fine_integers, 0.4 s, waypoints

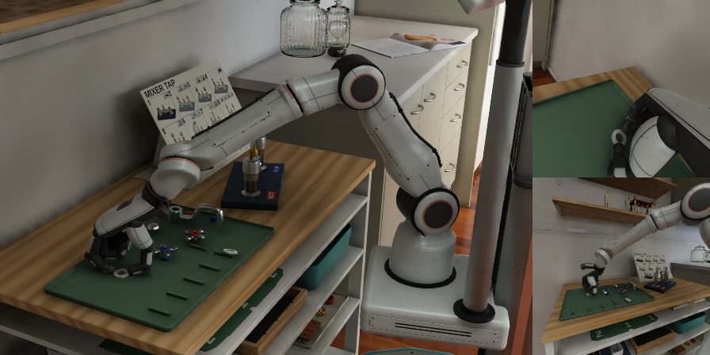R 710 276 2, 0 0 -100, 99 13 0, 12, tips 24 42 155, 25 89 157, 9 62 105, -14 57 94, -30 55 84. Base. Camera 106 1601 857, 19 -90 -40, -98 -21 1
70952,27599,220,20658,23658,81,1234,2412,4187,15514,2488,8939,15651,881,6162,10549,-1376,5723,9400,-2988,5500,8447,0,0,0

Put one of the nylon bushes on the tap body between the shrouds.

70862,27642,392,20648,23657,-43,797,2423,4394,15321,2504,8623,15457,881,6063,10050,-1376,5723,9050,-2893,5562,8027,-6,-63,0
